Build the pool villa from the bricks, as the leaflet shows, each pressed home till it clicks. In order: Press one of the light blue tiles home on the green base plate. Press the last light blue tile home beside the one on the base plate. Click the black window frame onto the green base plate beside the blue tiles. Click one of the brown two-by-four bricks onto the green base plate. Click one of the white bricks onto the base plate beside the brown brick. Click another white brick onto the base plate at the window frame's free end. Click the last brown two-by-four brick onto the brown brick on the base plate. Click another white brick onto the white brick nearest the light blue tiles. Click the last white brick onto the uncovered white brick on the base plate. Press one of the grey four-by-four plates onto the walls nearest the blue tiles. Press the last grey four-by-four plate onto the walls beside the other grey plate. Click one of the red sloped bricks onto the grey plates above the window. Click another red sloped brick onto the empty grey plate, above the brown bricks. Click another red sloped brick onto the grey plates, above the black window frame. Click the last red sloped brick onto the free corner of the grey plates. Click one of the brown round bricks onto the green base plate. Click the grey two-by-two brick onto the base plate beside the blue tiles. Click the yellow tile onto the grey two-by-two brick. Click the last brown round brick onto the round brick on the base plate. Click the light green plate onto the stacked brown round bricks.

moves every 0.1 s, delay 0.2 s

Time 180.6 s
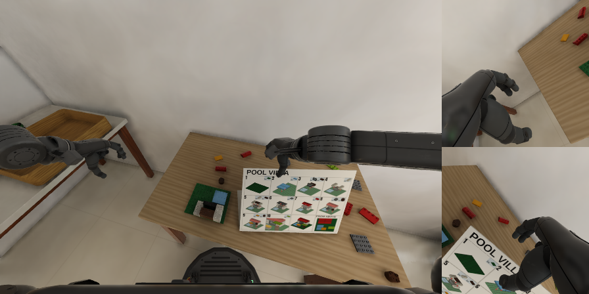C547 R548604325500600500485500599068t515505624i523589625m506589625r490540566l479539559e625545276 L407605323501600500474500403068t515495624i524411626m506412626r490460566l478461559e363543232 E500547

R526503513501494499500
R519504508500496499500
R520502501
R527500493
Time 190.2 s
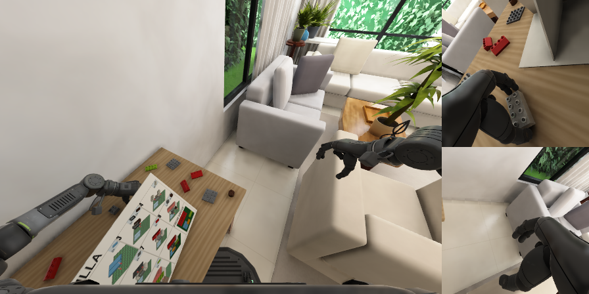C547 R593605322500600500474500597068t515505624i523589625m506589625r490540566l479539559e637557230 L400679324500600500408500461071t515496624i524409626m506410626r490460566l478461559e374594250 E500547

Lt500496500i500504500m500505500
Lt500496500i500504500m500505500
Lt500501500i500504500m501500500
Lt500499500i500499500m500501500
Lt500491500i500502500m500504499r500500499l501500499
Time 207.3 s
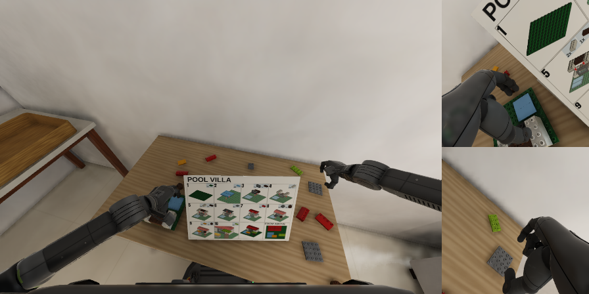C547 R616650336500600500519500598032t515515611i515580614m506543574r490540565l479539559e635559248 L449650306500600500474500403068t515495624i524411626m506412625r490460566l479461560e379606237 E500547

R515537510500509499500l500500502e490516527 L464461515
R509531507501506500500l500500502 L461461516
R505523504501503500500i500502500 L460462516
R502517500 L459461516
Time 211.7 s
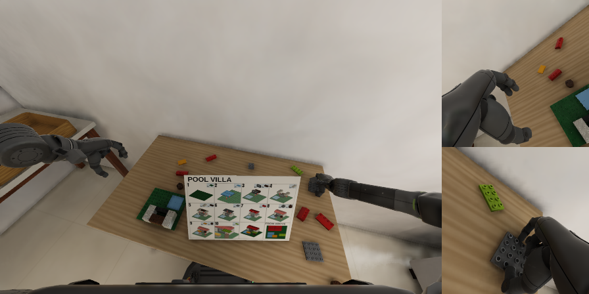C547 R625682341500600500535500594032t517516608i515581611m506544565r490542558l478541552e627576266 L408605324500600500474500403068t515495624i524411626m506412625r490460566l479461560e365532235 E500547

R500482500e504487498
R500482500
R500483500
R500483500
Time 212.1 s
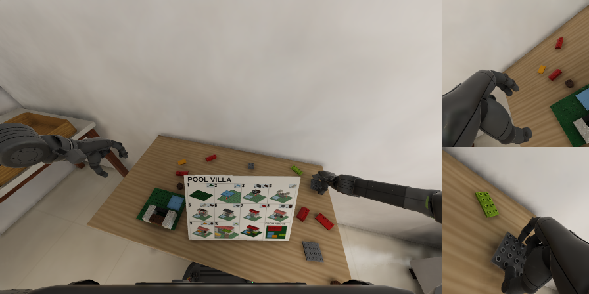C547 R625675341500600500535500594032t517516608i515581611m506545563r490543556l478542551e629571265 L408605324500600500474500403068t515495624i524411626m506412625r490460566l479461560e365532236 E500547

R500483500
R500483500
R499483500
R500483500
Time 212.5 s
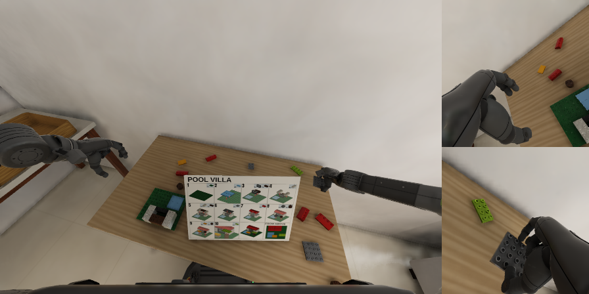C547 R625668341500600500535500594032t517516608i515581611m506545562r490543556l478542551e631567262 L408605324500600500474500403068t515495624i524411626m506412625r490460566l479461560e365532235 E500547

R500483500
R500482500
R500483500
R499483500
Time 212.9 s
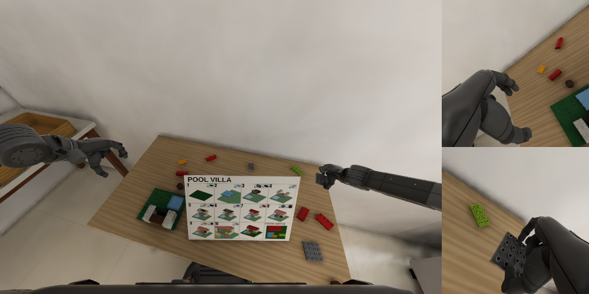C547 R625661341500600500535500594032t517516608i515581611m506545562r490543556l478542551e633564259 L408605324500600500474500403068t515495624i524411626m506412625r490460566l479461560e365532236 E500547

R500483500
R500483500
R500483500
R500483500
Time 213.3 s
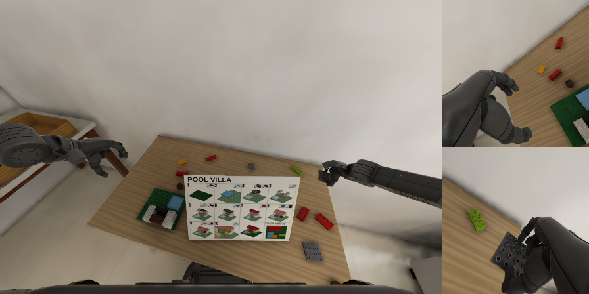C547 R625654341500600500535500594032t517516608i515581611m506545562r490543556l478542551e634561256 L408605324500600500474500403068t515495624i524411626m506412625r490460566l479461560e365532236 E500547

R499483501
R500483500
R500483500
R500483500
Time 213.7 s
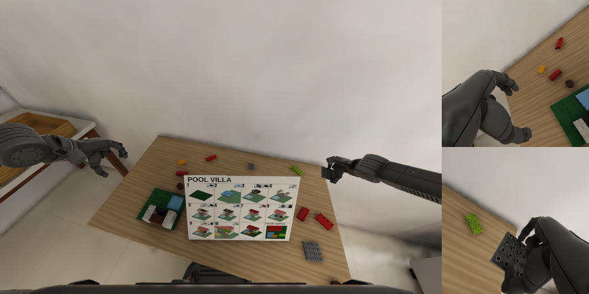C547 R625647341500600500535500594032t517516608i515581611m506545562r490543556l478542551e635559253 L408605324500600500474500403068t515495624i524411626m506412625r490460566l479461560e365532236 E500547

R500483501
R499483501
R500483500
R500483500
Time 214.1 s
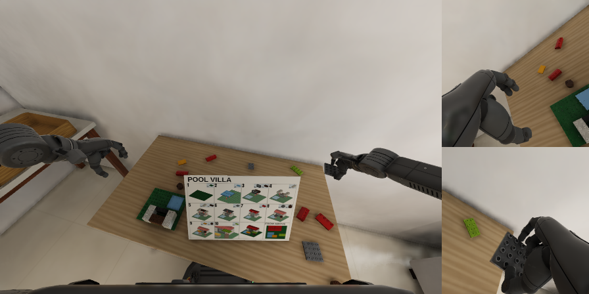C547 R625640341500600500535500594032t517516608i515581611m506545562r490543556l478542551e636558249 L408605324500600500474500403068t515495624i524411626m506412625r490460566l479461560e365532236 E500547

R500483500
R499483500
R500483500
R500483500
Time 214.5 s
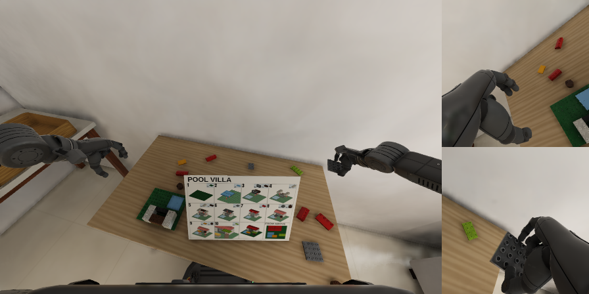C547 R625633341500600500535500594032t517516608i515581611m506545562r490543556l478542551e636557247 L408605324500600500474500403068t515495624i524411626m506412625r490460566l479461560e365532236 E500547

R500483501
R499483501
R499483500
R500483500
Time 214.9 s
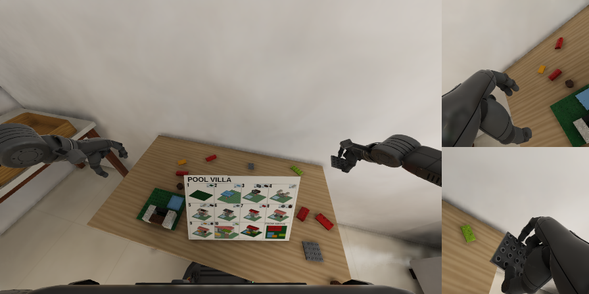C547 R625626341500600500535500594032t517516608i515581611m506545562r490543556l478542551e636556245 L408605324500600500474500403068t515495624i524411626m506412625r490460566l479461560e365532236 E500547

R500483500
R500483500
R499483500
R500482501
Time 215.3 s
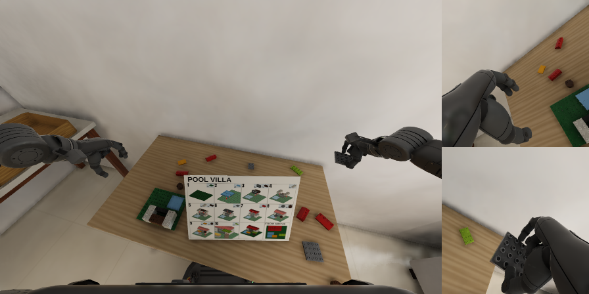C547 R625619341500600500535500594032t517516608i515581611m506545562r490543556l478542551e637556243 L408605324500600500474500403068t515495624i524411626m506412625r490460566l479461560e365532236 E500547

R500483501
R500483500
R499483500
R499485500
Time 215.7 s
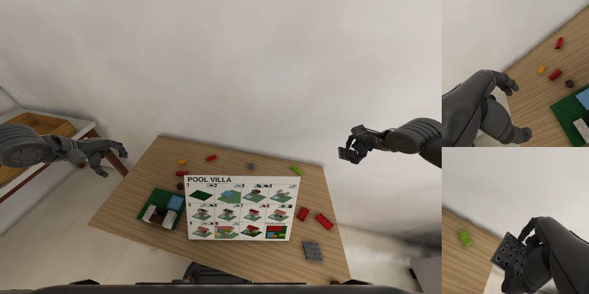C547 R625612341500600500535500594032t517516608i515581611m506545562r490543556l478542551e637555242 L408605324500600500474500403068t515495624i524411626m506412625r490460566l479461560e365532236 E500547

R500487500
R500490501
R500493501
hold
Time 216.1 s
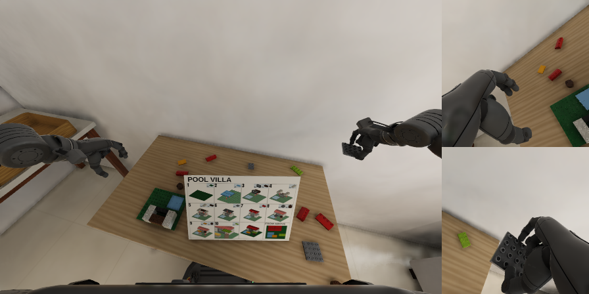C547 R625606341500600500535500594032t517516608i515581611m506545562r490543556l478542551e637555241 L408605324500600500474500403068t515495624i524411626m506412625r490460566l479461560e365532236 E500547

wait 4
R499500500
hold
R499499501
R499499501
hold
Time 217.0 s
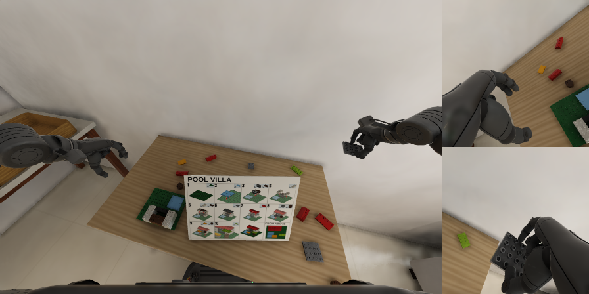C547 R625605341500600500535500594032t517516608i515581611m506545562r490543556l478542551e637554241 L408605324500600500474500403068t515495624i524411626m506412625r490460566l479461560e365532236 E500547

hold
B498506500
B494518501
B489531501
B484542501
B481551502
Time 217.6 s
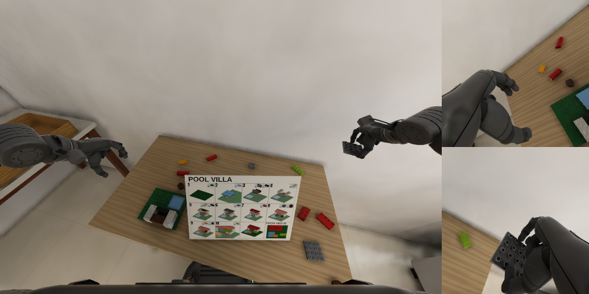C548 R624606341499600500535501594032t517516608i515581611m506545562r490543556l478542551e634554241 L407605324499600500474499403068t515495624i524411626m506412625r490460566l479461560e362532235 E500547

B479557502
B478560502
B478560502
B479557502
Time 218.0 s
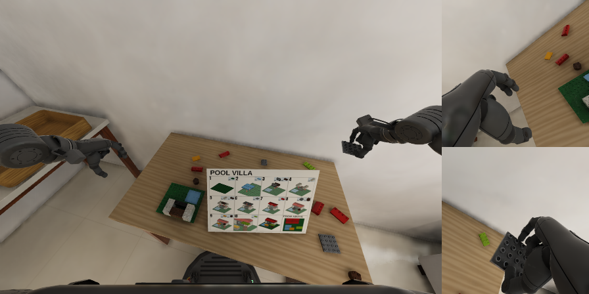C547 R624605341500600500535500594032t517516608i515581611m506545562r490543556l478542551e637554242 L407605324500600500474500403068t515495624i524411626m506412625r490460566l479461560e365532235 E500547

B481551502
B484542502
R503501501500500500500 B488532501
B493520500
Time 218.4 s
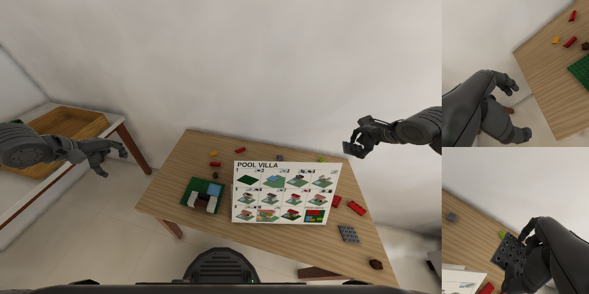C547 R625605341500600500535500594032t517516608i515581611m506545562r490543556l478542551e638554242 L408605324500600500474500403068t515495624i524411626m506412625r490460566l479461560e366532236 E500547

Rt499512496
hold
hold
hold
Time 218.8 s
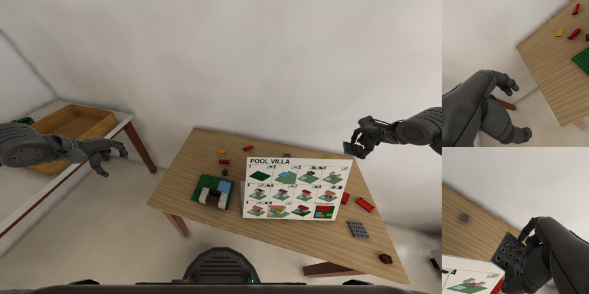C547 R626605341501600500535500594032t517516608i515581611m506545562r490543556l478542551e639555242 L409605324500600500474500403068t515495624i524411626m506412625r490460566l479461560e367533237 E500547

hold
hold
hold
hold
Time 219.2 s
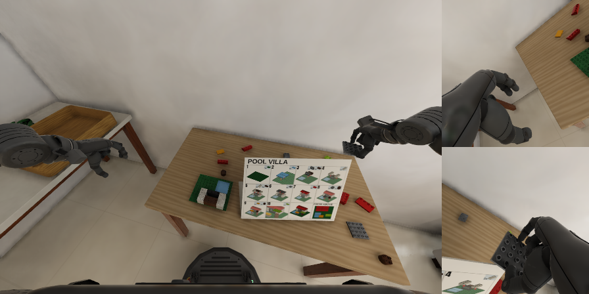C547 R624606341500600500535500594032t517517608i515582611m506545562r490543556l478542551e636554241 L407605324500600500474500403068t515495624i524411626m506412625r490460566l479461560e364532235 E500547

hold
R499500500
R490497499
R477495497
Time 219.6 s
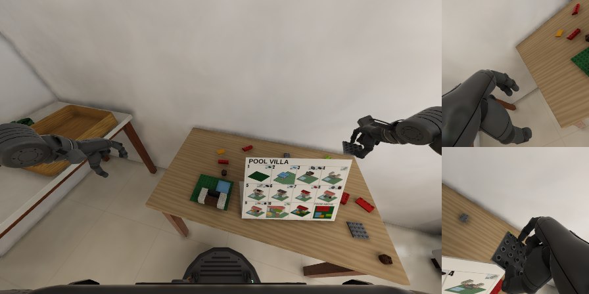C547 R625605341500600500535500594032t517517608i515582611m506545562r490543556l478542551e637554242 L408605324500600500474500403068t515495624i524411626m506412625r490460566l479461560e365532236 E500547

R461496495500499500500
R449498493
R443499492500498500500
R442499492
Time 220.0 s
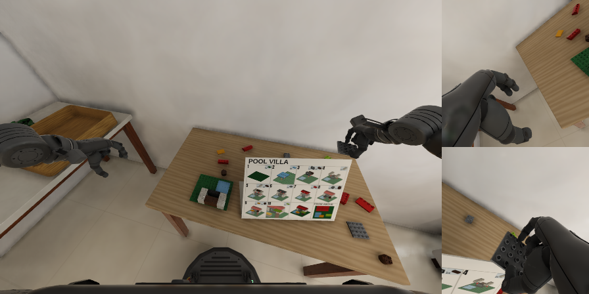C547 R616604340500600500534500594032t517517608i515582612m506545562r490543556l478542551e637554243 L408605324500600500474500403068t515495624i524411626m506412625r490460566l479461560e365532236 E500547

R443500492
R443500492499499500500e491494532
R444500493499498500500e489492537
R444499493500498500500
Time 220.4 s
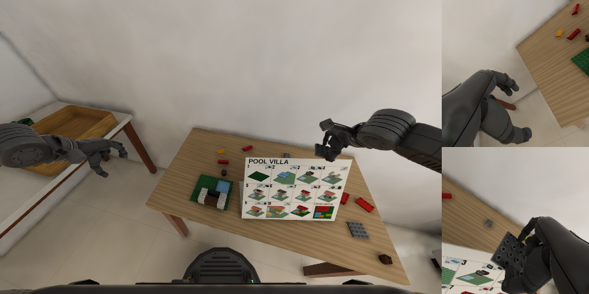C547 R592604336500600501533499594032t517517608i515582612m506545562r490543556l478542551e635554252 L408605324500600500474500403068t515495624i524411626m506412625r490460566l479461560e365532236 E500547

R444500492
R444499492500499501500
R444499492e470494549
R444499492499498500500e463492550
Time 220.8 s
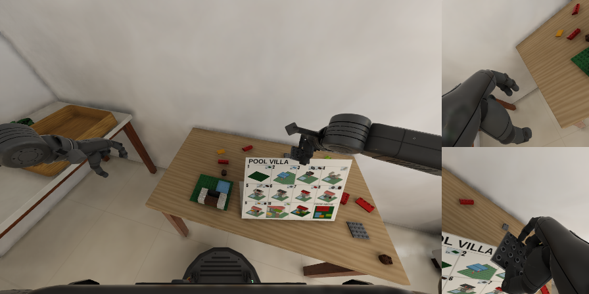C547 R568604333500600501531499595032t517517608i515582612m506545562r490543556l478542551e629551269 L408605324500600500474500403068t515495624i524411626m506412625r490460566l479461560e365532236 E500547

R443500491e457493550
R444501491e455496546
R444501492500499501500
R446504492500498501500
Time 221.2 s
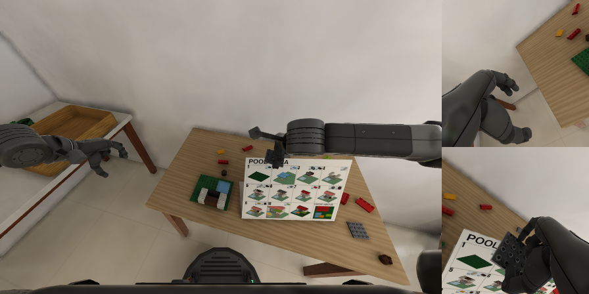C547 R545604329501600500529500596032t517517608i515582612m506545562r490543556l478542551e615548289 L408605324500600500474500403068t515495624i524411626m506412625r490460566l479461560e365532235 E500547

R449508492
R452514492500498500500
R456521493e450512521
R461527494e454517516
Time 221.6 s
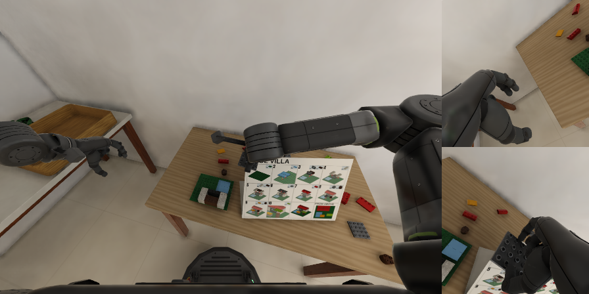C548 R522605326500600500527500596032t517517608i515582612m506545562r490543556l478542551e594548305 L408604324500600500474500403068t515495624i524411626m506412625r490460566l479461560e366531235 E500547

R468534495500499501500e463519511
R476540495
R482538496
R487540497t498510497i503484496
